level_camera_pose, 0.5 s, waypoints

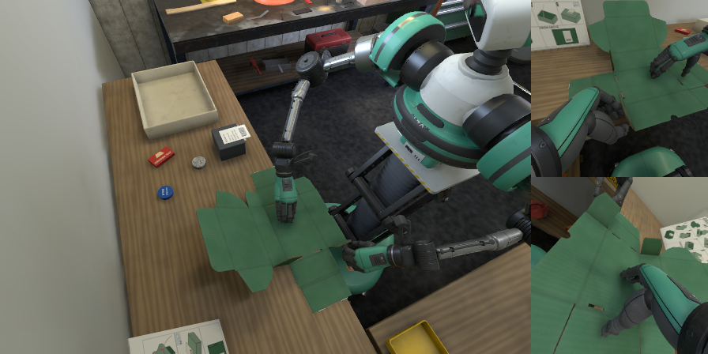R 99 851 452, -7 100 -3, 19 -1 -98, 96, tips 15 -12 123, 21 106 124, 5 106 125, -13 107 122, -28 104 102. L 300 816 290, -16 81 57, 92 -10 39, 16, tips 15 -31 124, 21 -62 126, 4 -62 125, -12 -63 122, -28 -65 109. Base. Camera 867, 2 83 56, 100 -3 0
R525713363493600497519499402096t500500500i500500500m500500500r500500500l500500500 L575704322484581557592490539016t500500500i500500500m500500500r500500500l500500500 B500500500

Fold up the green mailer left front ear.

R525717364493600504519505402096t501500500m497503503 L568705333487595529595503532017r500499500
